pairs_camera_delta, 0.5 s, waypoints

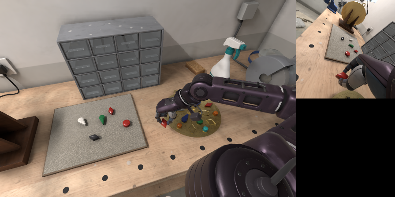R 60 87 549, 2 72 69, -97 -15 18, 8, tips 13 25 104, 13 53 105, 5 38 53, -9 35 48, -18 35 44. Base. Head -43 46. Camera 1406, 0 -69 -72

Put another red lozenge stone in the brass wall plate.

position x=+112 y=+9 z=+21 rotation rx=+2.4 ry=+14.3 rz=+15.8 grip=-8 thumb thumb_x=+1 thumb_y=+14 thumb_z=-5 index index_x=+2 index_y=-14 index_z=-5 middle middle_x=+0 middle_y=+0 middle_z=+0 ring ring_x=+0 ring_y=+0 ring_z=+0 little little_x=+0 little_y=+0 little_z=+0 | base forward=+0 left=+0 turn_left=+0.0 | head pan=+0.1 tilt=+0.0
